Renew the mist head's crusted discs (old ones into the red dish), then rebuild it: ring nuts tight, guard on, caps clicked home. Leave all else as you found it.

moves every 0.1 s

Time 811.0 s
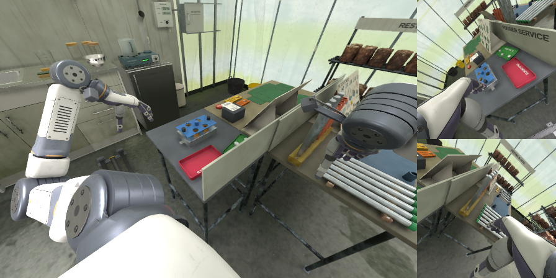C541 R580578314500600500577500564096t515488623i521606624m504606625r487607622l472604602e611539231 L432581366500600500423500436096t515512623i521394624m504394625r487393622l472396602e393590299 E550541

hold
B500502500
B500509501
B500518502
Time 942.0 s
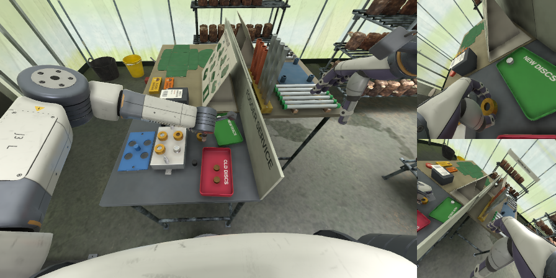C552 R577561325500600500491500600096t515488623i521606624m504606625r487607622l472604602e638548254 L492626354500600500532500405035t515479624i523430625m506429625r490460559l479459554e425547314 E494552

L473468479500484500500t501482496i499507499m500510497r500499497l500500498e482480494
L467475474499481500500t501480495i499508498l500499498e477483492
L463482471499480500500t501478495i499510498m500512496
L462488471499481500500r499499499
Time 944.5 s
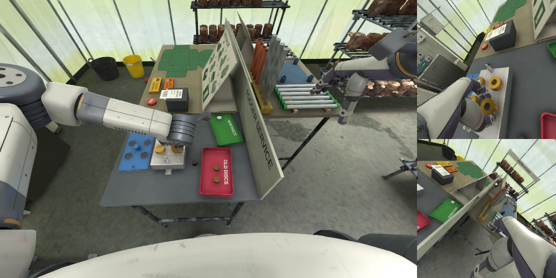C552 R577561325500600500491500600096t515488623i521606624m504606625r487607622l472604602e638548254 L468622336500600500564500423034t515479624i524430625m506429625r490457556l478459551e408543308 E494552

L499502499500533500500e477490487
L499502499500546500500
L499502499500554500500e460487473
L499502499500558500500
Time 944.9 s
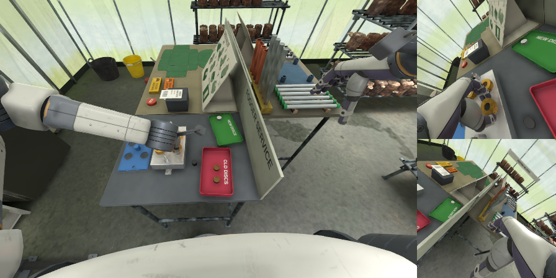C552 R577561325500600500491500600096t515488623i521606624m504606625r487607622l472604602e638548254 L468622336500600500522500403034t515479624i524431625m506429625r490457556l478459551e396539301 E494552

L499502499500560500500e464485469
L499502500500557500500
L499501500500542499500
L499501501500524499500e500485495
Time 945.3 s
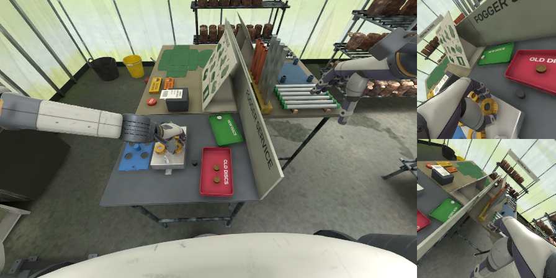C552 R577561325500600500491500600096t515488623i521606624m504606625r487607622l472604602e639548254 L468622335499600500447499415034t516479624i524431625m506429625r490457556l478459551e387532292 E494552

L499501501500513499500
L500501501500511500500t499478494
L500501501500511500500
L500501501500511500500
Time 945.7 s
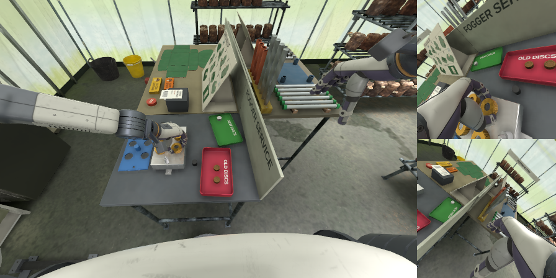C552 R577561325500600500491500600096t515488623i521606624m504606625r487607622l472604602e639548254 L468622335500600500429500429034t515479624i524431625m506430625r490457556l478459551e389527292 E494552

L499501501500511500500
L500502501500511500500
L499502501500511500500
L499501501500511500500e516485504
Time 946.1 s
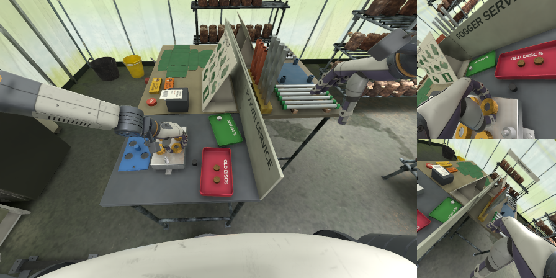C552 R577561325500600500491500600096t515488623i521606624m504606625r487607622l472604602e639548254 L468622335500600500421500439034t515479624i524431625m506430625r490457556l478459551e395519293 E494552

L499501502500510500500e506495502
hold
L500501502
hold
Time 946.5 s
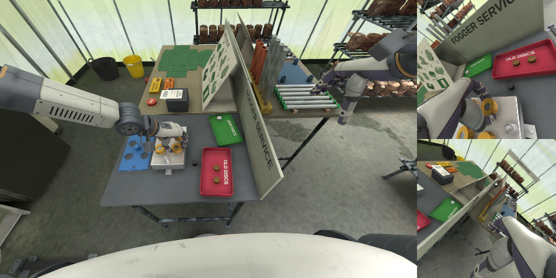C552 R577561325500600500491500600096t515488623i521606624m504606625r487607622l472604602e639548254 L468622335500600500415500448034t515479624i524431625m506430625r490457556l478459551e396517294 E494552

hold
L500502502t499485497i499506499m500508498
L500502504t500495499i500502499m500502499e494509500
L502502515t500501500i500499500m500499500e489522502
L504503527t500502500i500496500m500496500e487533505
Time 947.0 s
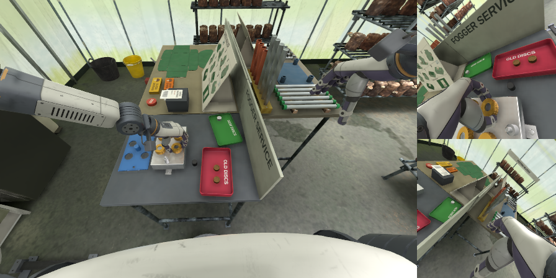C552 R577561325500600500491500600096t515488623i521606624m504606625r487607622l472604602e638548255 L468623337499600500415499448038t517484625i524431625m506431625r490457556l478459551e394521294 E494552

L513502527t498502500i500493501m500493501e496530509
L523502518t499497499i500493500m500494500r500501502l500501504e507521513
L528500504t501494499m500496500r500502506l500501503e511510512
L526499492t505491500i500498500r500502504l501502506e509508509
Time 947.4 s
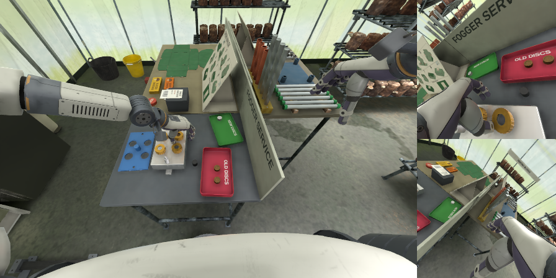C552 R577561325500600500491500600096t515488623i521606624m504606625r487607622l472604602e639548254 L475623344499600500414499449051t508489623i524424625m506423625r490458558l478459554e395530297 E494552

L517500481500500499500t509492500r500503504l501501504e498508501
L507500474t515495501r500502503l501501504e487512494
L493500475t514503502r500501503l500500502e478514487
L481501483t509508502l500500502e474517483
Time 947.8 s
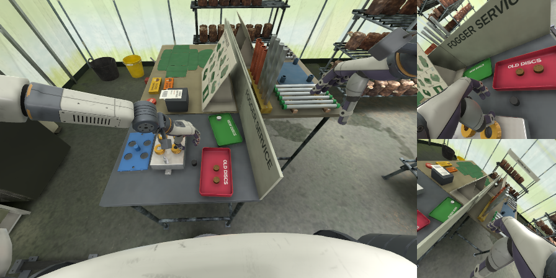C552 R577561325500600500491500600096t515488623i521606624m504606625r487607622l472604602e638548254 L478623336500600500414500449037t518474623i524423625m506423625r490461563l479461558e391534296 E494552

L475502496500499500500t504510502r500500502e475516482
L476502507t498511501r500500502e480514485
L484502518t495510501r500499501
L494501524t493507501r500499501
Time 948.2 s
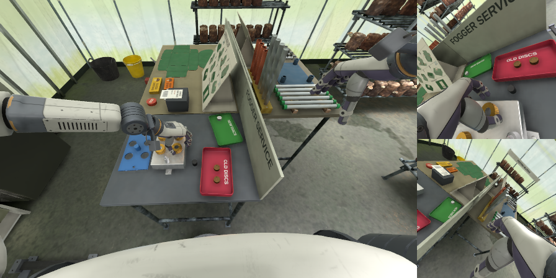C552 R577561325500600500491500600096t515488623i521606624m504606625r487607622l472604602e639548255 L470623337500600500415500448051t527489624i524423625m506423625r490461565l479461560e384539292 E494552

L507500524t492500500
L518500518t491492500
L525500507t490484500
L527500494t497480500
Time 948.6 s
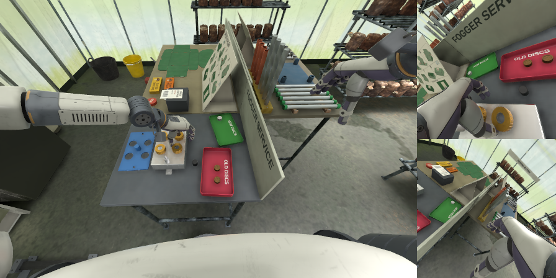C552 R577561325500600500491500600096t515488623i521606624m504606625r487607622l472604602e639548254 L475624344500600500414500449060t507498623i524423625m506423625r490460566l479461560e390540296 E494552

L520499481t506480500e507495505
L508500473t513487500e497496497
L493501475t513498501e488498490
L481502482t510505502
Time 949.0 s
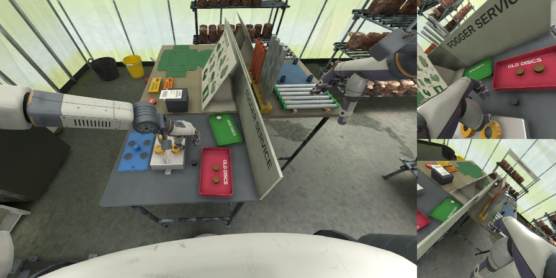C552 R577561325500600500491500600096t515488623i521606624m504606625r487607622l472604602e638548254 L479623337500600500414500449034t511471622i524423625m506423625r490460566l479461560e389538296 E494552

L475502496t506510502
L475503507t500514502
L483502519t494515502
L492501526t488513502
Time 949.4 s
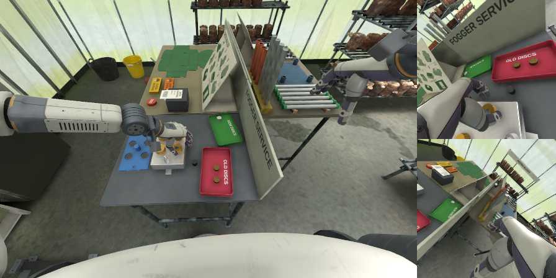C552 R577561325500600500491500600096t515488623i521606624m504606625r487607622l472604602e638548255 L471624336500600499414500448042t530480623i524423625m506423625r490460566l479461560e384538292 E494552

L505501526t486504501
L517500520t486493500e519499516
L524499506t491487500
L526499493t498483500
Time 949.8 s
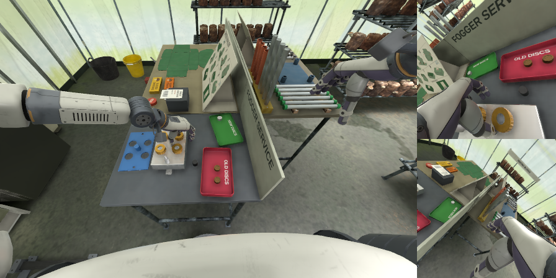C552 R577561325500600500491500600096t515488623i521606624m504606625r487607622l472604602e639548254 L475624344500600500414500449058t506496624i524423625m506423625r490460566l479461560e390538296 E494552

L519499481t506484500
L508500474t514489501
L493500471t515498501
L481501474t514507502
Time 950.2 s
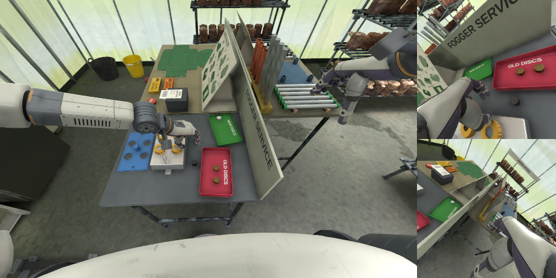C552 R577561325500600500491500600096t515488623i521606624m504606625r487607622l472604602e638548254 L478623336500600500414500449031t511469622i524423625m506423625r490460566l479461560e389537296 E494552

L471502489t510513502e477506480
L469501505t504515502e479507481
L479500510t500511501
L491500505t496508501
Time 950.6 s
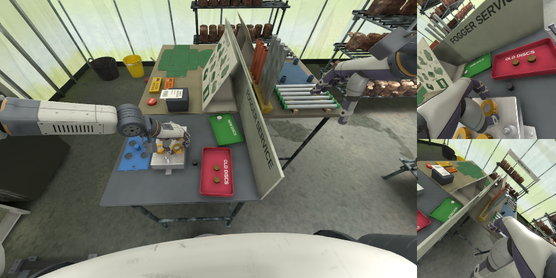C552 R577561325500600500491500600096t515488623i521606624m504606625r487607622l472604602e639548254 L469623335500600500414500448046t521484624i524423625m506423625r490460566l479461560e382539289 E494552

Lt495502500
Lt495498500
L500500500
L500500501500501500500t498494500i500505500m500505500
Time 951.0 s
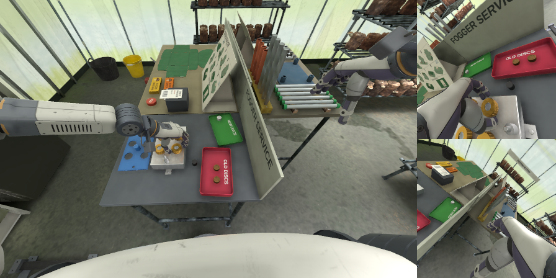C552 R577561325500600500491500600096t515488623i521606624m504606625r487607622l472604602e638548254 L468623335500600500414500448047t516485624i524423625m506423625r490460566l479461560e382539289 E494552

Lt499495500
L500500500500502500500t500495500i500505500
L500500499500503500500t500501500i500505500m500504500
L500500500500503500500t500501500i500505500m500504500
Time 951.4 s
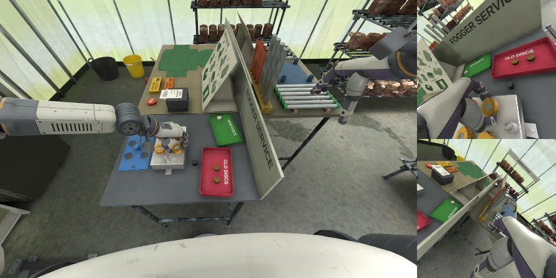C552 R577561325500600500491500600096t515488623i521606624m504606625r487607622l472604602e639548254 L468623335500600500413500451039t515482625i524429625m506428625r490460566l479461560e382539289 E494552

L501500500500502500500i500502500m500504500
L500501500500508500500t500498500m501500500e499506500
L500501500500517500500t501484497i499506498m500505498r500500499l500500499e496522499
L499501500500525500500t502471493i498513497m500511496r500500497l500500497e493535497
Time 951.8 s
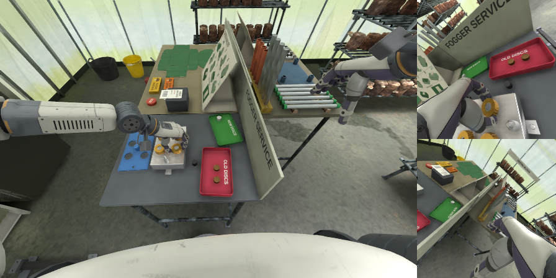C552 R577561325500600500491500600096t515488623i521606624m504606625r487607622l472604602e638548254 L468624335500600500408500462037t516482624i524431625m507430625r491460566l479461560e381543289 E494552

L499500500500529500500t503464488i498518495m499515494l501500497e498538500
L500500500500536500500t501466489r500500497
L501500499500542500500t499466489i498521494m500516494r500500497l501499498
L501499499500533500500t497467489m500516494l500500498
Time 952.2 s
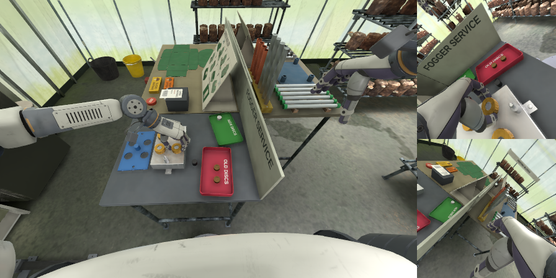C552 R577560325500600500491500600096t515488623i521606624m504606625r487607622l472604602e639548254 L468623335500600500400500509033t518479624i524431625m506431624r491460562l479460556e383555291 E494552

L501500500500516500500r499500497l500500498
Lt500465488i497519494r499500497l500500498
hold
L500500501r500499498l500499498
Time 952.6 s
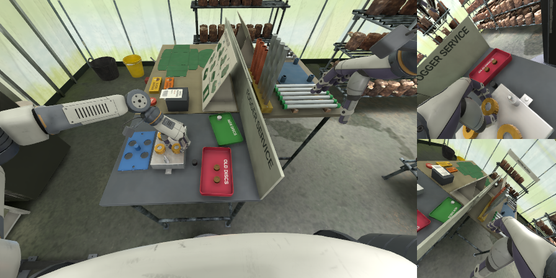C552 R577560325500600500491500600096t515488623i521606624m504606625r487607622l472604602e639548255 L468623335500600499403500523033t516480624i524432625m506432625r490460559l479460554e385557293 E494552

L500500501501506500500
L500500501501523500500
L500500501500538500500t500465488r500499499l500499498e526505521
L500500501500545500500
